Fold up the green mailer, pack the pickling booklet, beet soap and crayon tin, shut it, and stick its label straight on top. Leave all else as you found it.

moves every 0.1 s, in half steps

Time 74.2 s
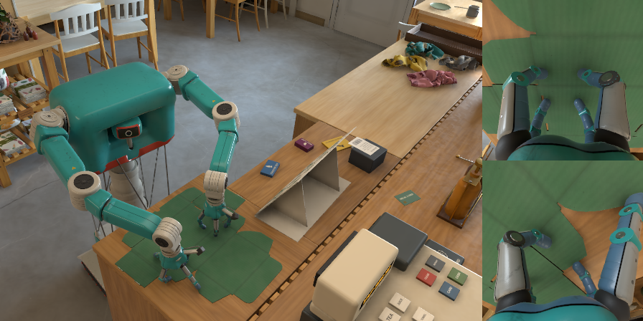C539 R463793463509599511438515423046t500471611i596500609m500530612r405500609e393730488 L490792512500600500511500401063t500538623i538500623m500462623r463500623e498720582

R507494513529498479500m500482494
R507490513528498476500 Lm500501500
R507490513528500476500
R507488513528500476500m500483493
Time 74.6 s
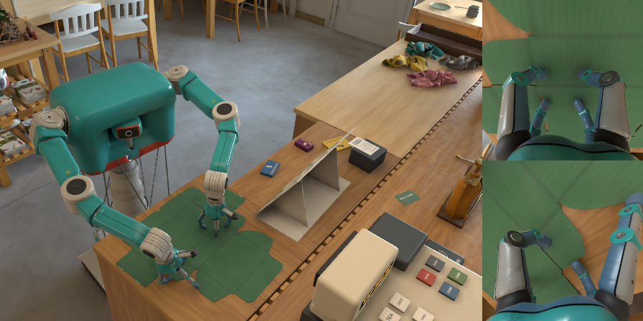C539 R462791463523593528442537428045t500471611i596500609m500529612r405500609e389733486 L490792512500600501511501401063t500538623i538500623m500462623r463500623e498720582

R509490515523498483500
Lr495500502
R512498517506498495500
Rm500485494
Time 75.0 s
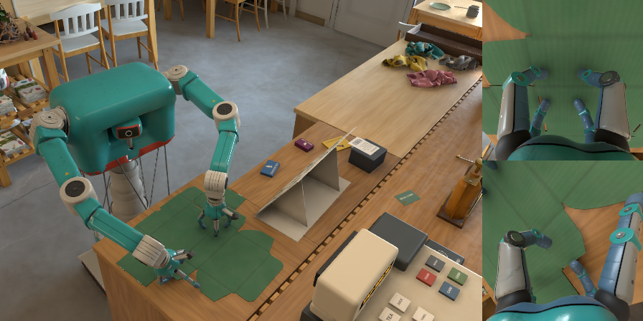C539 R463790464530588538446548431036t500471611i596500609m500520608r405500609e389734486 L490792512500600500511500401063t500538623i537500623m500461623r463500623e498720582

Rm500501500 Lm500502500
Rt500501500m500511505
R498488499495500506500t500496503m500521511
R495476496486500512500t500492507m500519511
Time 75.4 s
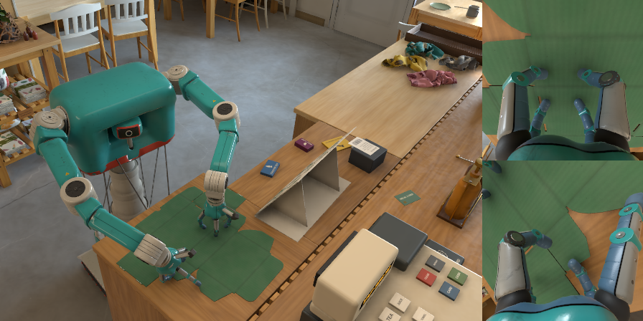C539 R463790465529588537445547431040t500471612i596500609m500524611r405500609e389734486 L490792512500600500511500401063t500538623i537500623m500461623r463500623e498720582

R496474495481500515500t500492506
R496480495481502515500 Li500500501r494500501
R500490500482502517500 Lr494500501
R500498500481500515500m500501500 Lm500503501r494500502
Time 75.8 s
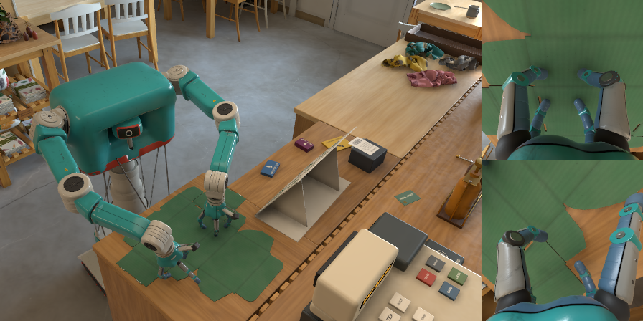C539 R463786464519595524440530426060t500463618i596500609m500537619r405500609e388729485 L490792512500600500511500401063t500538623i537500623m500462623r463500623e498720582

R502504501481498515500
R502504501481500515500 Li501500500
R502504501487500513500
Lm500503500
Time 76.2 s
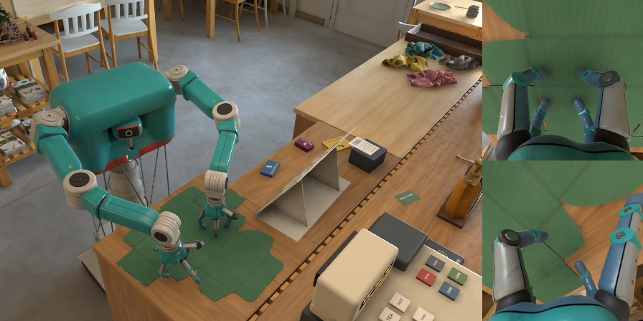C539 R463787464509599511438514423061t500463618i596500609m500537618r405500609e392727486 L490791512500600500511500401063t500538623i537500623m500462623r463500623e498720582

R500500500499500502500
Lr493500501
hold
hold
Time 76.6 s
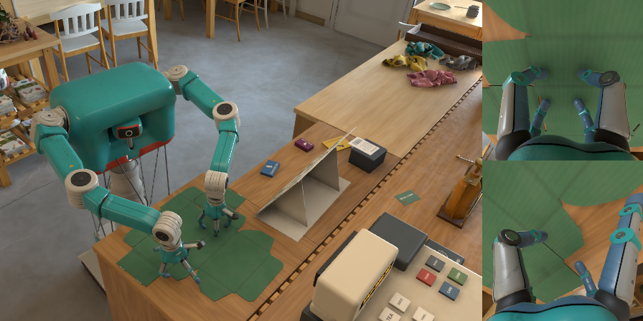C539 R463787464508599510438513423061t500463618i596500609m500537618r405500609e392727487 L490792512500600500511500401063t500538623i538500623m500462623r463500623e498720582

L488502509
L477488517m500504500
L469486524498498499500
L469496527m500499500r500500501
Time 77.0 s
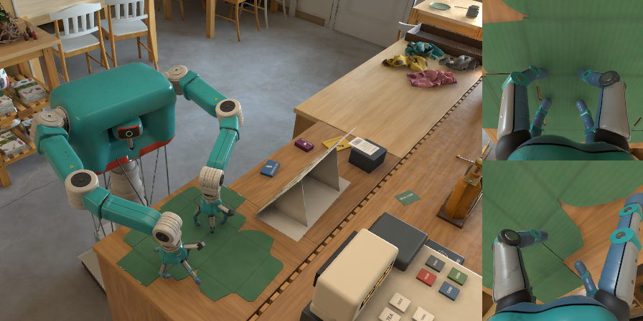C539 R463787464508599510438513423061t500463618i596500609m500537618r405500609e392727487 L486790515500600500512500401060t500538623i538500623m500465623r457500624e500718584

R500502503 L477514520m500498500r504500499
R505514504498498499500 L490526510r505500499
R505524504 L499524504m500498500r504500499
R503526502 Lr504500500
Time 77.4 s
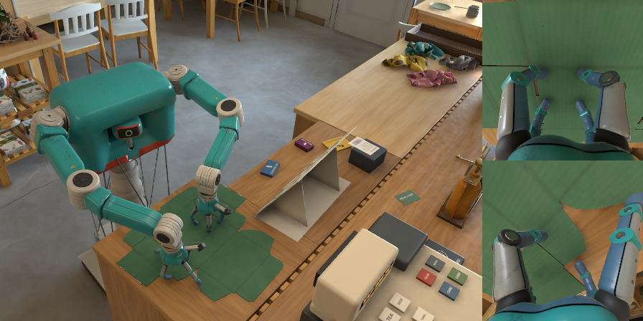C539 R463791464508599510439513422061t500463618i596500609m500538618r405500609e393728488 L483792517500600499512499401061t500538623i538500623m500464622r459500623e501718585

R504518501 Lm500498501r505500500
Rt500499500 Li499500501r506500500
Rm500501501 Lm500497501
Lr507500500
hold
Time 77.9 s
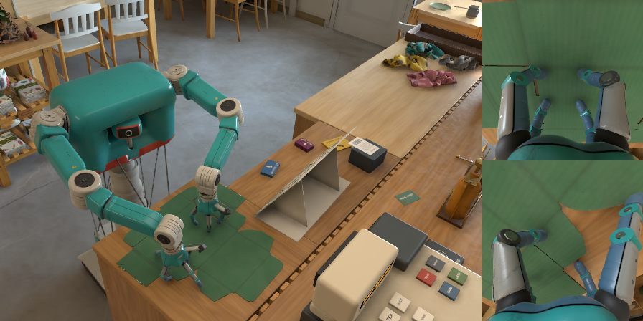C539 R464792464508599509439512422062t500462618i596500609m500537617r405500609e394729488 L483792517500600499512499401061t500538623i538500623m500464622r459500623e501719585

R503500502509498495500m500501502 Lm500496502r508500501
R504494505519498485500 Lr509500501
R505492506526500480500m500501502
R505492509527500478500 Lr510500500
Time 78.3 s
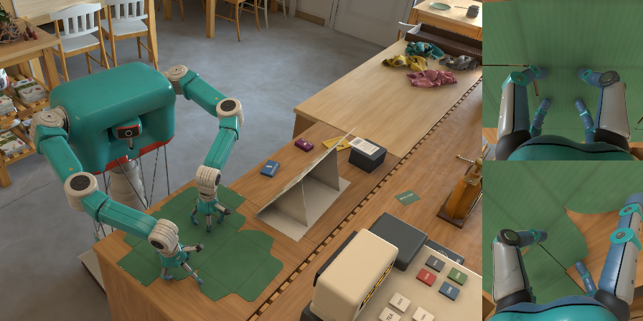C539 R464790465518596522441528424063t500462618i596500609m500539618r405500609e391730487 L483791517499600499512499401061t500538623i539500623m500464623r460500623e501719585

R507494508519500485500 Lm500495501r510500500
R505500506511500493500 Lr510500500
Rm500497501 Li498500501r511500500
Rm500495500
Lm500494501r511500499
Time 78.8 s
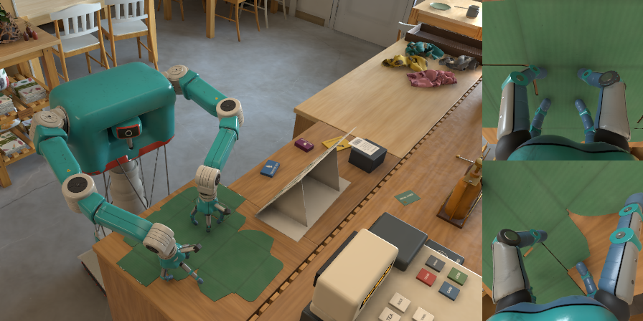C539 R465789466522594527442535426066t500462618i596500609m500542619r405500609e390731486 L483791517499600499512499401062t500538623i539500623m500463623r461500624e501719585

R504502505511498493500m500494500 Li496500500r511500499
R504498505518498486500m500493500 Lr511500499
R503496502525500481500 Lr509500499
R503494502526500480500m500492500 L504522505m500495502
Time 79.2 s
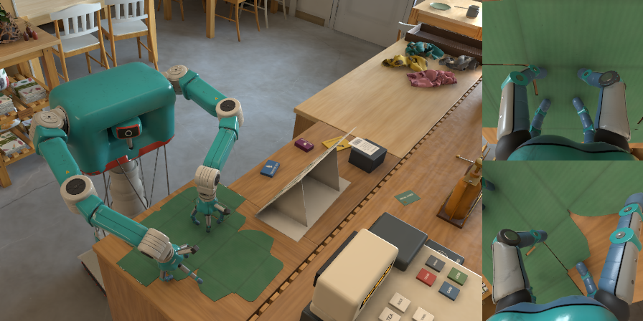C539 R464788465529589536445546430066t500462618i596500609m500542618r405500609e389732486 L483792517500600500512500401062t500538623i539500623m500462623r467500623e501718584

R500494503526500480500m500491500 Li495500500r504500500
R500494503526498480500m500490500 Lr502500500
R504496505519498485500m500489500 Lr499500500
Li494500500r498500500
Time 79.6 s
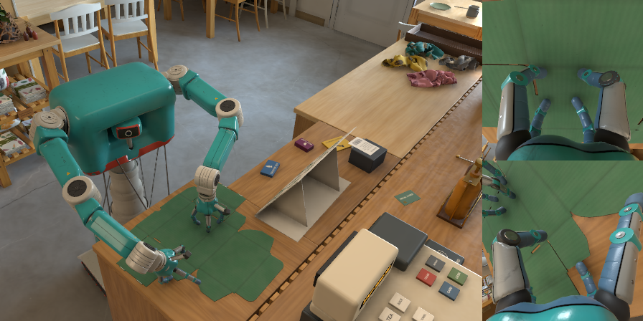C539 R464786464539578549452562439065t500462618i596500609m500541619r405500609e391734487 L483792517500600500512500401062t500538623i539500623m500462623r469500622e501718584

R507500511m500489499 Lr497500501
Lr495500501
Rm500488498 Li493500500m500494502r494500501
R507496511506498495500 Lr493500501
